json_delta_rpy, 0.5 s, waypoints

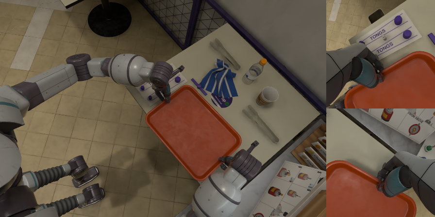R 812 -294 861, -12 56 -82, 15 -80 -58, 0, tips 22 55 151, 33 74 153, 9 73 153. L 734 101 862, 11 -57 -81, 16 -80 58, 0, tips 22 -56 151, 33 -74 154, 8 -74 153. Base. Camera 484 -230 1884, 19 28 -94, 87 -49 3

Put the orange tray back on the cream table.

{"right": {"position": {"x": -0.7, "y": 0.4, "z": 1.4}, "rotation": {"roll": -0.1, "pitch": 0.0, "yaw": -0.1}, "thumb": {"thumb_x": 3.0, "thumb_y": 18.1, "thumb_z": -8.0}, "index": {"index_x": -1.6, "index_y": -9.6, "index_z": -3.9}, "middle": {"middle_x": -0.9, "middle_y": -11.8, "middle_z": -5.9}}, "left": {"position": {"x": -1.3, "y": 1.6, "z": 1.5}, "rotation": {"roll": 0.2, "pitch": -0.2, "yaw": -0.1}, "thumb": {"thumb_x": 3.3, "thumb_y": -21.6, "thumb_z": -9.9}, "index": {"index_x": -1.4, "index_y": 11.4, "index_z": -4.1}, "middle": {"middle_x": -0.4, "middle_y": 9.6, "middle_z": -4.4}}, "base": {"forward": 5.4, "left": -7.2, "turn_left": 0.5}}
